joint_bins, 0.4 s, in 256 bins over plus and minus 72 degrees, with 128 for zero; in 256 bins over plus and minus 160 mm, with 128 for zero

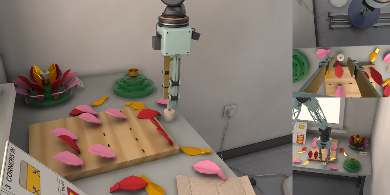R joints -5 31 122 0 27 157, 657 55 90, 0 0 -100, -48 88 0, 55. Torso joints 28. Base. Camera 465 843 506, 29 -84 -46, -94 -33 0

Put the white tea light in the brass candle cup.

128 131 129 128 125 128 80 128 128 128 128
